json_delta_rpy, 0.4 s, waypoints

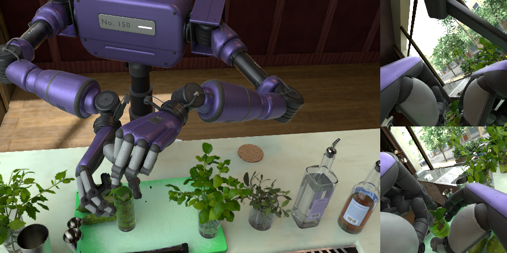R 944 269 116, 50 73 -46, 82 -57 0, 65, tips 27 36 218, 41 127 219, 11 128 219, -17 70 115, -37 69 104. L 948 264 198, 63 -23 -74, -70 26 -67, 0, tips 37 -76 141, 31 -81 217, 11 -76 130, -17 -70 116, -39 -68 104. Camera 1584 583 987, -75 -14 -64, -22 97 4

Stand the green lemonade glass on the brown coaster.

{"right": {"position": {"x": 4.6, "y": 6.8, "z": -5.0}, "rotation": {"roll": -0.3, "pitch": 0.2, "yaw": -0.2}, "grip": 0.40, "thumb": {"thumb_x": 0.0, "thumb_y": -1.0, "thumb_z": 0.0}, "index": {"index_x": 0.0, "index_y": 1.2, "index_z": -0.2}, "middle": {"middle_x": 0.0, "middle_y": 0.6, "middle_z": -0.2}, "ring": {"ring_x": -0.1, "ring_y": 0.0, "ring_z": 0.8}, "little": {"little_x": 0.5, "little_y": 0.0, "little_z": 1.0}}, "left": {"position": {"x": -0.5, "y": -0.1, "z": -4.9}, "rotation": {"roll": 0.1, "pitch": 0.1, "yaw": -0.1}, "thumb": {"thumb_x": -0.1, "thumb_y": -0.8, "thumb_z": 0.0}, "index": {"index_x": -0.9, "index_y": -3.2, "index_z": 0.8}, "middle": {"middle_x": 0.0, "middle_y": 0.0, "middle_z": -0.1}, "ring": {"ring_x": 0.0, "ring_y": 0.0, "ring_z": -0.1}, "little": {"little_x": 0.0, "little_y": 0.0, "little_z": -0.1}}}
